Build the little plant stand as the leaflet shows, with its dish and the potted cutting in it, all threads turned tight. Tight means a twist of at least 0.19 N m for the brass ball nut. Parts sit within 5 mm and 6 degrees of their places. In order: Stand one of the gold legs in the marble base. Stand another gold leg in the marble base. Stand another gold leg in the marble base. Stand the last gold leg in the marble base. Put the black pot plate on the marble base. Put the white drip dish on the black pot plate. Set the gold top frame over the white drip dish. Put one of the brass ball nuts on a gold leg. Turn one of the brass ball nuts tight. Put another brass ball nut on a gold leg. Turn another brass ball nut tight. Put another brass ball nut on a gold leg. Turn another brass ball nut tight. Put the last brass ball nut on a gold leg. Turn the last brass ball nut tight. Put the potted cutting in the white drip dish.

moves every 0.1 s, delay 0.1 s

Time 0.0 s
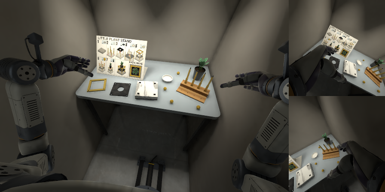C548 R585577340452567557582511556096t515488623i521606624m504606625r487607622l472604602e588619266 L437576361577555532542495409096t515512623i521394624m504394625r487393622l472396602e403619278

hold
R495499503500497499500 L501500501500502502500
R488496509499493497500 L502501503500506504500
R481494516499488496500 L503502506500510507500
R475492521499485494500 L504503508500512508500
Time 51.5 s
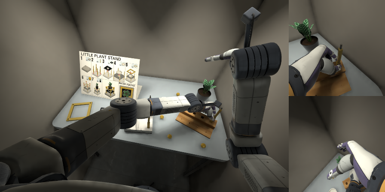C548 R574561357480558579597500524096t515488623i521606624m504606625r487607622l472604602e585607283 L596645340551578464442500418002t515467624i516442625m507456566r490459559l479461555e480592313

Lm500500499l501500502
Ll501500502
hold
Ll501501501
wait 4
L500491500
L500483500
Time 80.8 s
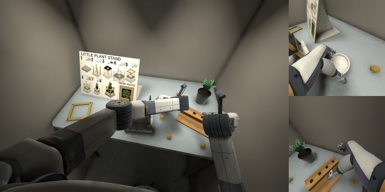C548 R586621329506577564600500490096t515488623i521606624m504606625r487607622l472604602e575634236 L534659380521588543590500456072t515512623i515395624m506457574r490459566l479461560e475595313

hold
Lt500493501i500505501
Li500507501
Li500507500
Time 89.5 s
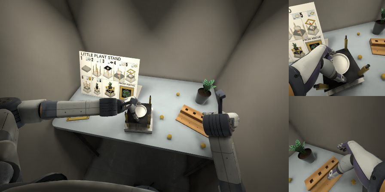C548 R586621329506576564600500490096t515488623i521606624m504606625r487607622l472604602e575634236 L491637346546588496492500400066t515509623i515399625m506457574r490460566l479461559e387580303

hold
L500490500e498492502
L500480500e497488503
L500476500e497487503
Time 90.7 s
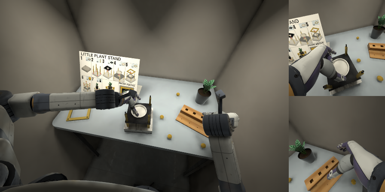C548 R586621329506577564600500490096t515488623i521606624m504606625r487607622l472604602e575634235 L490623346546589498493501400056t515502624i515406626m506457574r490460566l479461559e385574304

L464482511509496505500t501488486i500510486
L453493513510496506500t501489487i501512483
L450504512509496507500t501488490i501510486
L451513510506495508500i502509494
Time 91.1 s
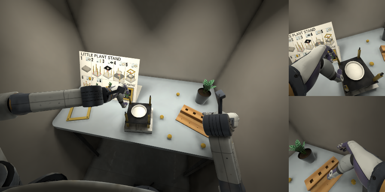C548 R587621329506576564600500490096t515488623i521606624m504606625r487607622l472604602e575634236 L471618352537592513498515401028t516483608i516423609m506457574r490460566l479461559e375567293

L452517508505495508500t501494498i500500501m500500499e483489475
L453520506504496508500t501489497i501505498m500500497r500500498l500499498e484488476
L452521504502496508500t500501500i500503499m500499500r500500499l500499500
L451522502500496508500t500496499i502511496m500500498r500500498l501499499
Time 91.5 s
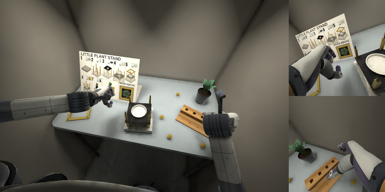C548 R586621329506577564600500490096t515488623i521606624m504606625r487607622l472604602e575634236 L453625355527594520502520402016t517473605i517428607m506457573r490460565l478461558e369563285

L452522501500496508500t500504501i500502500m500500501r500500501l501500501
L453523500499496508500t501495499i501506499m500500499r500500499l500500499
L453524499497496507500t500503501i499495502m500500502r500500501l500501501
L453524498496496507500
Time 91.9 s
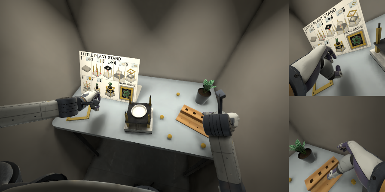C548 R586621329506576564600500490096t515488623i521606624m504606625r487607622l472604602e575634236 L432635355515597520505520402013t517473605i518434606m506457573r490460565l479461558e365560276

L454524496495496507500
L453525494494497506500
L454525493494497505500
L456525493493497504500
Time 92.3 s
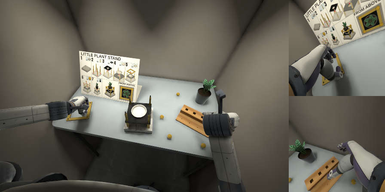C548 R586621329506576564600500490096t515488623i521606624m504606625r487607622l472604602e575634236 L412645353505599513508512401019t517477606i517429607m506457574r490460566l479461559e363557271

L459525492492497503500
L468522493492498502500
L478518495494498502500
L490510497
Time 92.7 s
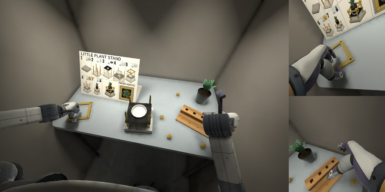C548 R586621329506576564600500490096t515488623i521606624m504606625r487607622l472604602e575634236 L396655349501600502512502401019t517477606i517429607m506457574r490460566l479461559e363556269

L497503499
L500500500499500500500
hold
hold
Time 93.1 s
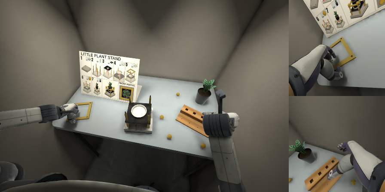C548 R586621329506576564600500490096t515488623i521606624m504606625r487607622l472604602e575634236 L394657349500600500512500401019t517477606i517429607m506457574r490460566l479461559e363557269

L499509500
L499518500
L500522500
R500500500 L501519500
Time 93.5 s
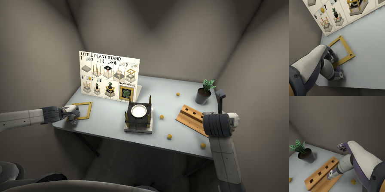C548 R586621329506577564600500490096t515488623i521606624m504606625r487607622l472604602e575634236 L394663349500600500513500401019t517477606i517429607m506457574r490460566l479461559e364560272

L500510500
hold
L500502499
Li500500501
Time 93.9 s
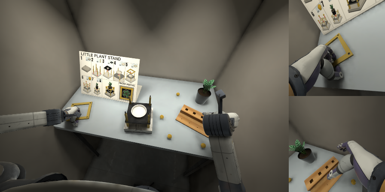C548 R586621329506576564600500490096t515488623i521606624m504606625r487607622l472604602e575634236 L394665349500600500512500401019t517477606i517429607m506457574r490460566l479461559e364561273

Lt500495500i500504501
hold
Lt501496500i501504501
Lt501498500i501504501
Li500504500
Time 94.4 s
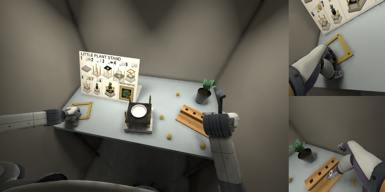C548 R586621329506576564600500490096t515488623i521606624m504606625r487607622l472604602e575634236 L394665349500600500513500401013t517473606i517433607m506457574r490460566l479461559e364561273

Lt500498500i500504500
Lt500497500i500504500
Lt500497500i500504501
Lt500497500i500504501
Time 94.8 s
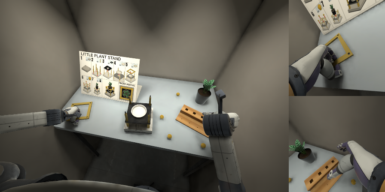C548 R586621329506576564600500490096t515488623i521606624m504606625r487607622l472604602e575634236 L394665349500600500512500401009t517471606i518437607m506457574r490460566l479461559e364561273

Lt500502500i500504501
Li500502500
Lt501493497i501506497m500500499r500500499l500499499
Lt502485494i503512493m500500497r500500497l500499498
Lt502480491i503516490l501500497
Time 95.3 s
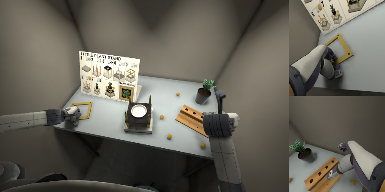C548 R586621329506577564600500490096t515488623i521606624m504606625r487607622l472604602e575634236 L394665349500600500513500401006t518469606i518441607m507457574r490460565l479461559e364561273

Lm500500497r500500497l501499497
Lt501481490i501518489m500500497r500500497
Lm500500497l500500498
Li502519489m500500497r500500497l500500498
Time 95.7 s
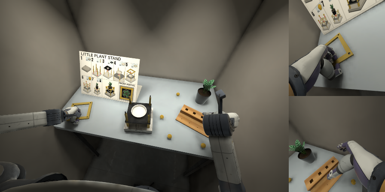C548 R586621329506576564600500490096t515488623i521606624m504606625r487607622l472604602e575634236 L394665349500600500513500401004t518468606i520440607m507457570r490460561l479460556e364561273

Lm500500497l500500498
Lr500499498l502502503
Ll502502503
Lt503481489i504519488m500500499l502502503
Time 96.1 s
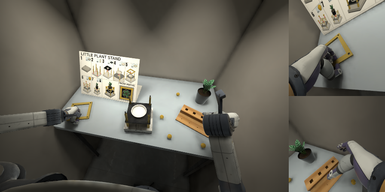C548 R586621329506576564600500490096t515488623i521606624m504606625r487607622l472604602e574634236 L394665349500600500512500401004t517468607i519440608m507457566r491460559l479461554e364561273

Ll502502503
hold
Ll502502503
Ll502502503
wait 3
L498497499
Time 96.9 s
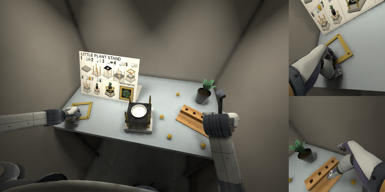C548 R586621329506576564600500490096t515488623i521606624m504606625r487607622l472604602e574634236 L394665349500600500512500401005t517468607i518440608m507457566r491459558l482466561e364561273

L498491499
L499486500
L501485500
L501490500
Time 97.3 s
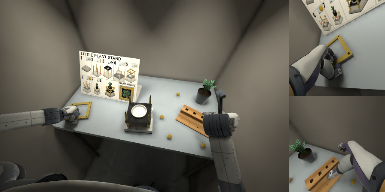C548 R587621329506577564600500490096t515488623i521606624m504606625r487607622l472604602e575634235 L394662349500600500512500401004t517467607i518440609m507457566r491459558l482466561e364559271

L500495501
hold
hold
L503493502501504500500
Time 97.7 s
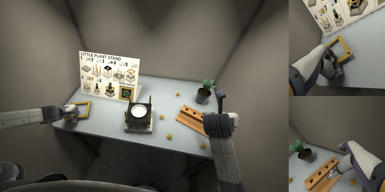C548 R587621329506577564600500490096t515488623i521606624m504606625r487607622l472604602e575634236 L394660349500600499512499401004t517467606i518440609m507457566r491459558l482466561e363558270

L507485503502509500500
L513476507502514500500
L519470510501517500500
L526467514501518500500
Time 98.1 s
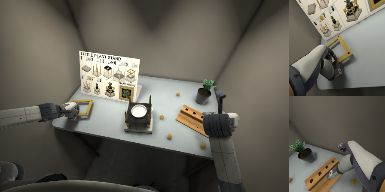C548 R586621329506576564600500490096t515488623i521606624m504606625r487607622l472604602e575634236 L397654350500600501501501400004t517467606i518440609m507457566r491459558l482466561e363556269

L530466514501519500500
L532466513502519500500
L533467512502519500500
L534468511501519500500
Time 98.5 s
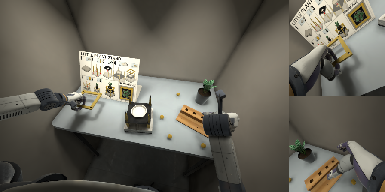C548 R586621329506577564600500490096t515488623i521606624m504606625r487607622l472604602e575634236 L409640356501600502474502403004t517467606i518440609m507457566r491459558l482466561e363555269

L535468511501519499500
L536469509501519499500
L537470507501519499500e505500518
L536471505501519499500
